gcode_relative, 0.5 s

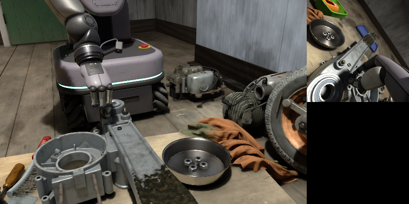R 535 -99 209, 0 0 -100, 100 6 0, 3, tips 13 28 105, 13 50 106, 5 37 55, -8 35 49. Camera 1096 -178 465, -87 30 -39, 34 94 -4

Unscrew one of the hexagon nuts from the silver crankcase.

G91 G1 X2.3 Y1.3 Z0.5 A-0.2 B0.2 C58.2 S0.0
M100 (middle) 0.1 1.1 -0.9
M100 (ring) 0.0 0.9 -0.9
